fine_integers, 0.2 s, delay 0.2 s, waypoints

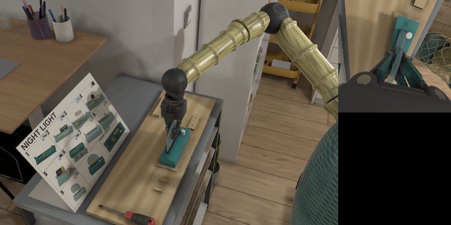R 662 59 120, 1 0 -100, -98 -21 -1, 3. Camera 174 845 1026, 41 -63 -66, -84 -54 0
66196,5887,12042,-24365,19738,-71,315

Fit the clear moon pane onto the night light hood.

66189,5912,10910,-24472,19645,-77,40
